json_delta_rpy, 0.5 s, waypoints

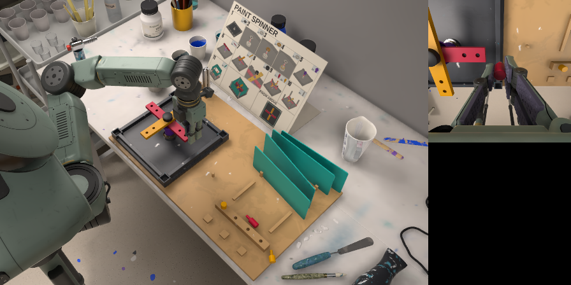R 598 50 164, 0 0 -100, 8 -100 0, 16. Camera 146 -634 1195, 37 48 -80, 78 -62 -1

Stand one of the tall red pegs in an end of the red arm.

{"arm": {"position": {"x": 6.5, "y": 44.9, "z": -7.9}, "rotation": {"roll": 0.2, "pitch": -0.1, "yaw": 0.1}, "grip": 0.08}}
